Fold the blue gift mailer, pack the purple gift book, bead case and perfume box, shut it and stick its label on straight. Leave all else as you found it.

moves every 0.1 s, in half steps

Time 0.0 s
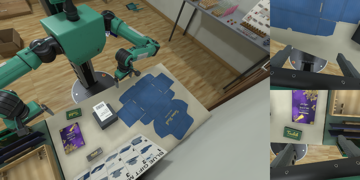C558 R395652297500600500431500428110e313636319 L491665371501600500431501427110e541649439

R500498502 L500498502
R499496504 L500496502
R499488504e502492498 L499490504e500492500
R499480504e502482498 L499480504e500482500
R499470504e502474498 L500470502e500472500
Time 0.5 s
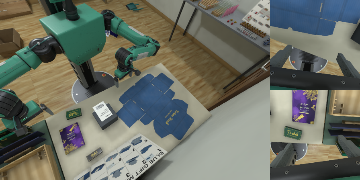C558 R395650297500600500431500428110e313634319 L491663371501600500431501427110e541647439

R499464504e502466498 L500464502e500466500
R502456502e505462497 L500458502e498460500
R500448502e507458495 L499450504e498456498
R500442502e507456495 L499442504e499450496
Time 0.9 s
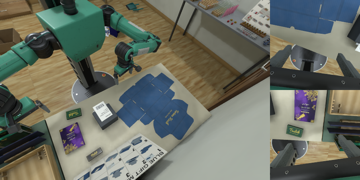C558 R395641297500600500431500428110e314626319 L491654371501600500431501427110e541639439

R499450504e505460497 L499452504e500456498
R499460504e505466497 L502462502e500464500
R500466502e502470498 L502466502e498468500
R500462502e502464498 L500460502e498462500
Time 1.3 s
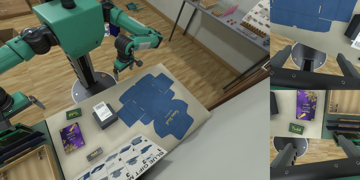C558 R395631297500600500431500428110e314618318 L492645371501600500431501427110e541630439

R499454504e502456498 L497454504e498456498
R499450504e502454498 L499452504e500456500
R499450504e504456499 L499452504e500456500
R499458504e502460498 L499458504e500460500
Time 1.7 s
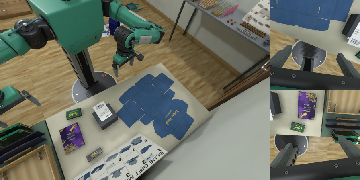C558 R395621297500600500431500428110e314607318 L491635371501600500431501427110e541620439

R500460502e504464499 L500462502e500462500
R500460502e505464497 L500462502e500462500
R501460504e505464497 L501460504e500464500
R501460504e504464499 L501460504e500464500
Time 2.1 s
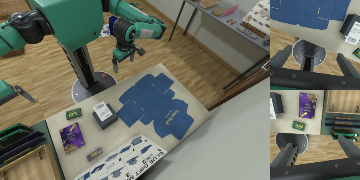C558 R395614297500600500431500428110e314599318 L491628371501600500431501427110e541611439

R499460504e502464498 L499462504e498464500
R499456504e502460498 L499456504e498458498
R499454504e502458498 L500454502e498456498
R500454502e502458498 L500456502e500458500
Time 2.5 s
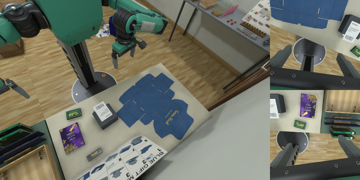C558 R395604297500600500431500428110e314590318 L491617371501600500431501427110e541602439

R500456502e504460499 L499456504e500458500
R499456504e504460499 L499456504e500458500
R499454504e504458499 L499456504e498458498
R499452504e504456499 L499454504e498456498
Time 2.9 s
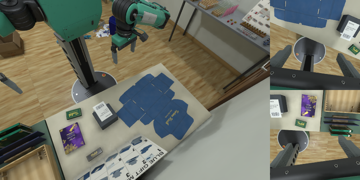C558 R395596297500600500431500428110e314581318 L491609371501600500431501427110e541593439

R499454504e504458499 L499454504e500456500
R499458504e502458498 L500458502e500458500
R499464504e500458500 L500466502e500462500
R499474504e500466500 L499474504e500472500
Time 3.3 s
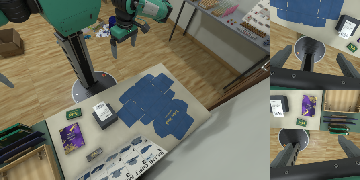C558 R395586297500600500431500428110e313571319 L491599371501600500431501427110e541584439

R501482504e502482498 L499482504e500484500
hold
hold
hold
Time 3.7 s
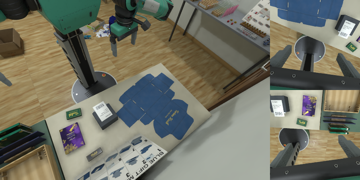C558 R395584297500600500431500428110e313568319 L491598371501600500431501427110e541582439

hold
hold
B502503498
B508510494
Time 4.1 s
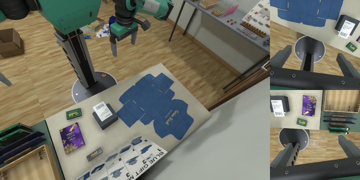C558 R395584297500600500431500428110e313569319 L491597371501600500431501427110e542582439

B517520488
B525530482
B532538477
B537543473
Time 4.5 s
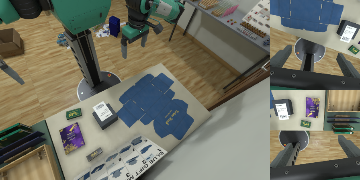C558 R405584300500600500427500432110e323569325 L505598368501600500427501432110e556582434

B540546471
B539545472
B536543473
B531537476
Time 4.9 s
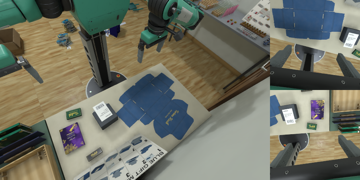C558 R416584303500600500421500439110e336568335 L522598361501600500421501438110e579582423

B525530482
B517520488
B508509494
hold
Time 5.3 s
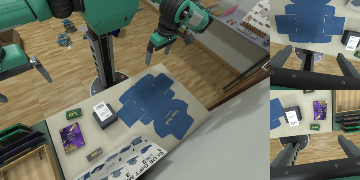C558 R422584303500600500419500441110e343568339 L529598359500600500420500441110e589582417

hold
hold
hold
hold
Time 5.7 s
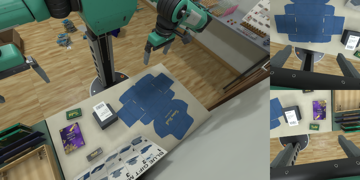C558 R420584303500600500419500441110e343568339 L528597359501600500420501441110e589582417

hold
R497498504
hold
hold
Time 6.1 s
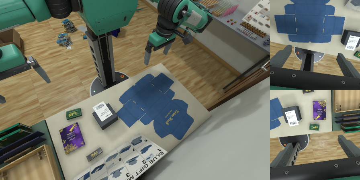C558 R420584303500600500419500441110e343568339 L528597359501600500420501441110e589582417

L498536526498504498490e521492523
L497576546498506498500e542478546
L496590556498508498500e542470548
L494590558496508497500e534472543
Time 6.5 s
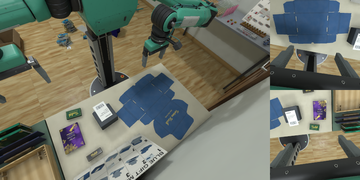C558 R420584303500600500419500441110e344569339 L527611366503600499417502444100e596578424

L494588558496508497500e525502538
L494588556498508498500e518532533
L494590556498508498500
L494590556498508498500
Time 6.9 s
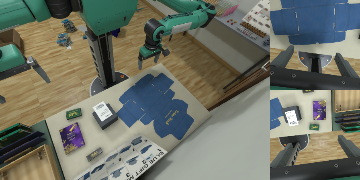C558 R420584303500600500419500441110e343569339 L526631377505600497414503449100e600582432

L494588556498508498500
L494588556498508498500
L494588554496508497500
L492588553496508497500
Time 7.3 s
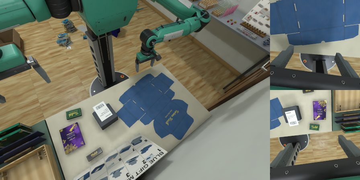C558 R420584303500600500419500441110e343569339 L525651389507600495411504454100e602594439

L494588556496508497500
L494590556498508498500
L494590556499508496500
L494588554497508495500
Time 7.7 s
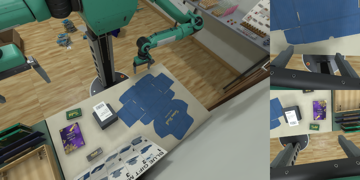C558 R420584303500600500419500441110e344569339 L524671400509599493409505460100e601605447

L494588554496508497500
L495580550498508498500
L497550534
L498516512498502500500
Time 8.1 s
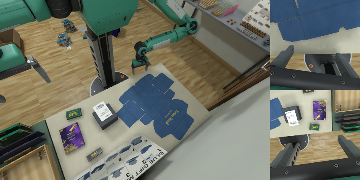C558 R420584303500600500419500441110e344569339 L523687410510599491407506465100e599614454

L500498502
hold
hold
R503498505
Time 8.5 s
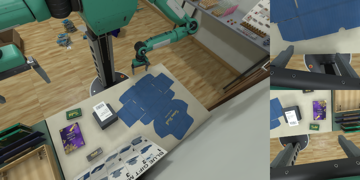C558 R420584303500600500419500441110e344569339 L523687410510599490407506465100e599614455

R509502505501502496500
R519506507503506494500
R529512508503508490500
R539516510506512487500
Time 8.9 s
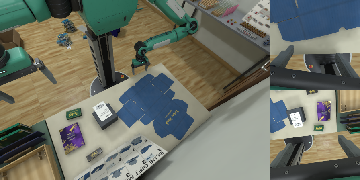C558 R425587304506600502417506445110e344569338 L523687410510599490407506465100e599614455

R547520513508516483500
R556522516511518481500
R566524520515520478500
R573526525520524475500
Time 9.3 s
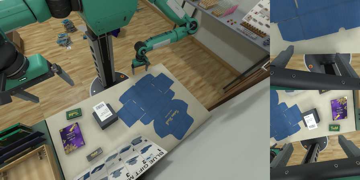C558 R438592307522597510412524459110e346571337 L523687410510599490407506465100e599614455

R581526528524530473500
R586524533530534474500
R590520537536538473500
R593518540542542472500
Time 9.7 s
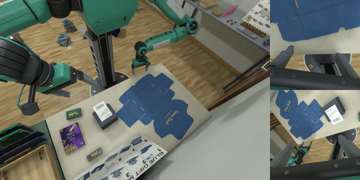C558 R457598313545586523412548492110e349575334 L523687410510599490407506465100e599614455

R595514540548546473500
R596508538556550474500
R596502536564552477500
R592500531572554478500
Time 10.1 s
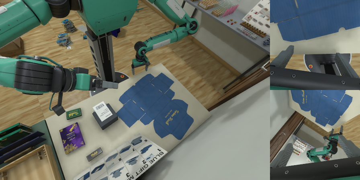C558 R478600320570562535429554546110e352580332 L523687410510599490407506465100e599614455

R589498525579556481500
R581496514587558482500
R576496503593558483500
R572498490599558486500
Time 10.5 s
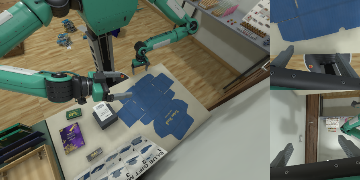C558 R496600322591529530466512593110e355587331 L523687410510599490407506465100e599614455

R568498475603556486500
R564502463605554485500
R560510450607554483500
R557518439610554479500
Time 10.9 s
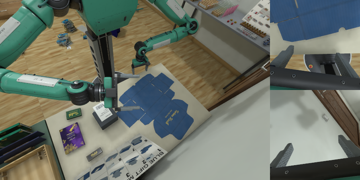C558 R509601312600502502500440580110e362597330 L523687410510599490407506465100e599614455

R554526435610552479500
R552540433610552479500e565572497 L500500502
R550554436608552479500e571570498
R546570450606550481500e576570503
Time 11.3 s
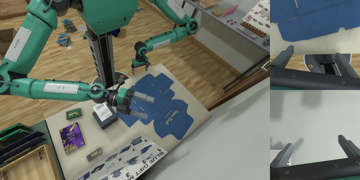C558 R520612298593500464503400508110e374613329 L523687410510599490407506465100e599614454

R541586465602548482500e578566507
R537598481599548486500e579562509
R532608501596548492500e581560514
R527612522592546495500e578554517
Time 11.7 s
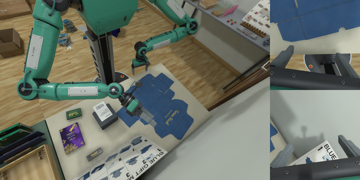C558 R527631294579522443486416448110e390626331 L523687410510599490407506465100e599615454

R520612541585544500500e576548521
R516608559578544503500e574544523
R510598570572542508500e571540524
R507590580567538512500e569536526
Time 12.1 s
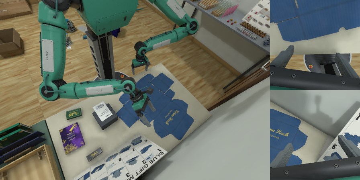C558 R531657308557562446460463416110e406636336 L523687410510599490407506465100e599614454

R504578585559534514500e563530525
R499568589552532516500e559526525
R495554588546528517500e553522524
R494542584542526518500e549520525
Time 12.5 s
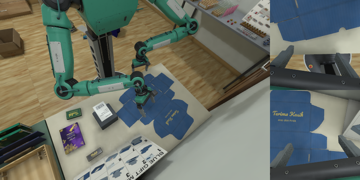C558 R531670325540583461445488418110e418642342 L523687410510599490407506465100e599615454

R493532576534522517500e545516523
R492526570528518516500e540512520
R491520563524516516500e534510519
R491512551520512515500e528508516
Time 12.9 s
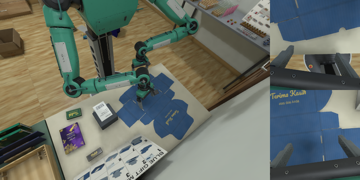C558 R530677341523595477433499426110e426645347 L523687410510599490407506465100e599614454

R492508541514508512500e522506513
R494504529509506507500e515504508
R495502520505504505500
R497500510504502503500
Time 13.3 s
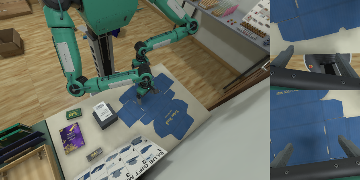C558 R529678347517597483430500429110e429647349 L523687410510599490407506465100e599614455

hold
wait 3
R498496502
hold
hold
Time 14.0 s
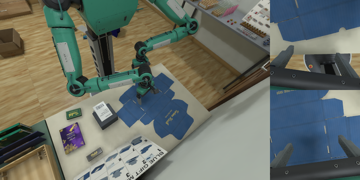C558 R529678347517597483430500429110e429647349 L523687410510599490407506465100e599614455

R498504502500500500486 L498500500502504500460
R503538507 L496508497504528501460
R508574513 L493516493506552501460e504476474
R510590516 L493520493508562503460e505470468
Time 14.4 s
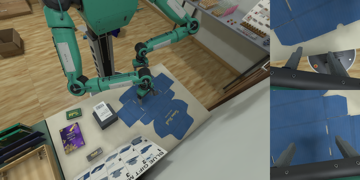C558 R530686348517597483430500429096e429649351 L523689409508599491401506484059e600612452

R510588516 L493520493508564503460e503470466
R505564509 L493518493508564501472
R501538506 L491518493508564501500
R500522502 L493518493508564503500
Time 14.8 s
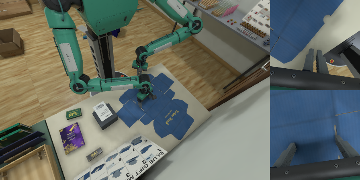C558 R531701350517597483430500429096e429652356 L521694407503600495406504533008e599606444

R498518502 L493518493508562503500
R498524502 L495522493506554503500e489478462
R498532502 L497522493504544501500
L501518496504524501500
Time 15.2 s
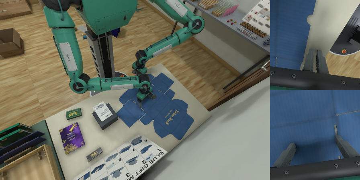C558 R531701350517597482430499429096e429652356 L520698406500600499427501568008e597602436

L502516498
L502514500
L500512498
L500508498
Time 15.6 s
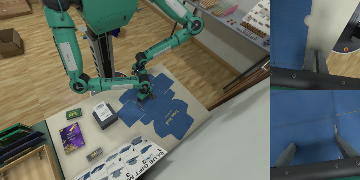C558 R531701350517597482430499429096e429652356 L520701406500600500429500570008e596603436

hold
hold
R498534502 L505506495
L510504489
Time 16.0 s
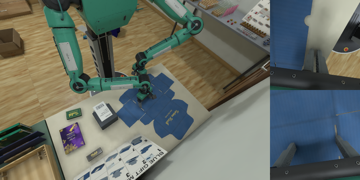C558 R531701350517597482430499429096e430652356 L520701406500600500429500570007e596603436

L514502486
L516498484498500500500
L512490490496500497500
L507480493493500495500
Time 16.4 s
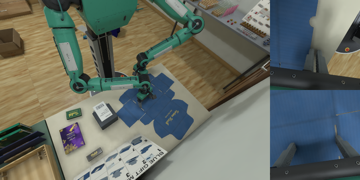C558 R531701350517597482429499429096e430652356 L522700404501600499429501571006e597602436

R498534502 L509470491486500486500
L514462486477500477500
L519458479473500474500e494488483
L527456469473498474500e497482481
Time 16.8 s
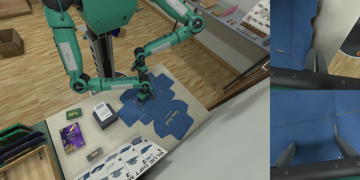C558 R532701350517597482429499430096e430652356 L525692402516598484431522569006e597600434

L538460459475500478500e501478490
L548468448476502486500e513472506
L557486441479504495500e521472521
L559502442484504502500e524476530
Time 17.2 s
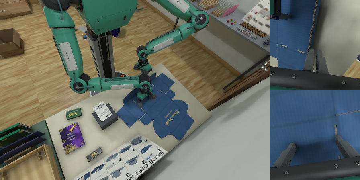C558 R532701350517597482429499430096e430652356 L533687393522593471434537566007e599595435

L554514449485504504500
L547526456489504507500
L537530467493502505500
L530528476
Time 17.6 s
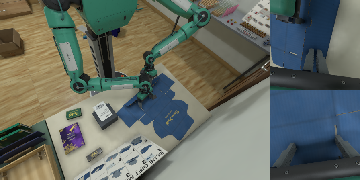C558 R532701350517597482429499430096e430652356 L542692383517591463435539565007e602593441

L518518486500500500500
hold
L509506495
hold
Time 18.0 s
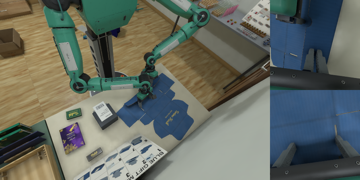C558 R532701350517597482429499430096e430652356 L543693382517591463435539565007e602594441

hold
hold
hold
hold
